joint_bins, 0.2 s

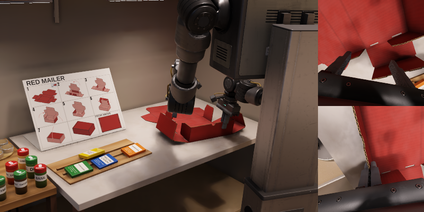R joints 7 -6 -23 91 10 -93 92, 453 -83 58, 9 9 -99, 98 19 11, 3. L joints 22 -4 -21 82 2 -99 82, 548 119 112, 11 3 -99, -89 45 -8, 94. Torso joints 926. Base. Camera -1029 741 741, 89 -30 -34, -31 -95 5

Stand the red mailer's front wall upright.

137 124 132 116 128 115 127 0 136 123 136 113 139 130 138 217 128 128 128 128
